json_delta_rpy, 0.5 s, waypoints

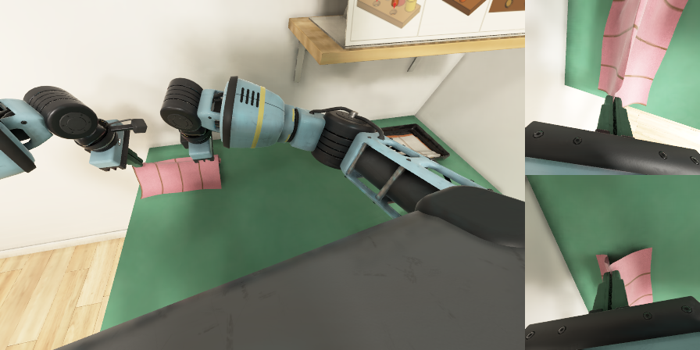R 579 10 95, 28 -4 -96, -95 16 -28, 2. L 619 214 96, 27 -4 -96, -95 16 -27, 2. Base. Head -19 54. Camera 195 -23 485, 55 -19 -81, -32 -95 0

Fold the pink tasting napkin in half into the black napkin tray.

{"right": {"position": {"x": 0.6, "y": -15.0, "z": 45.5}, "rotation": {"roll": -2.6, "pitch": -16.4, "yaw": 2.9}, "grip": 0.03}, "left": {"position": {"x": -8.0, "y": -13.4, "z": 48.2}, "rotation": {"roll": -2.7, "pitch": -16.8, "yaw": 2.8}, "grip": 0.03}}
